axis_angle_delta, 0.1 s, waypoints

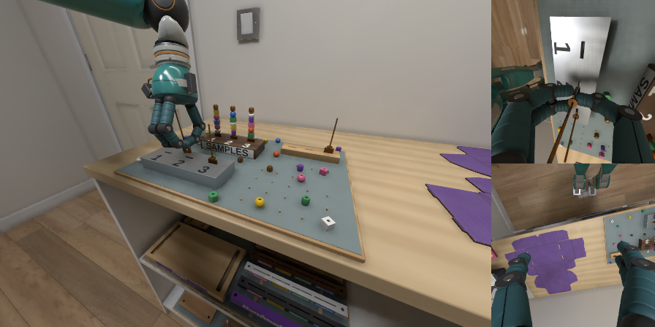R 370 -172 388, 0 0 -100, 0 100 0, 126, tips 0 -75 146, 12 74 147, -12 74 147. L 362 324 57, -20 -19 -96, 96 15 -22, 1, tips 0 11 129, 12 -7 130, -12 -7 130. Base. Head 34 29. Camera 178 51 191, 73 49 -48, 56 -83 0

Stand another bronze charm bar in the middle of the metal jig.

right position: 0.0 0.0 0.0; rotation: 0.16 -0.95 0.26 0.2; index: 0.0 0.0 0.0; middle: 0.0 0.0 0.0
left position: 0.2 0.0 -0.5; rotation: 0.20 -0.31 -0.93 3.8; thumb: 0.0 -0.2 -0.2; index: 0.0 0.2 -0.1; middle: 0.0 0.2 -0.1
base: -0.1 0.0 0.0
head: -0.1 -0.7
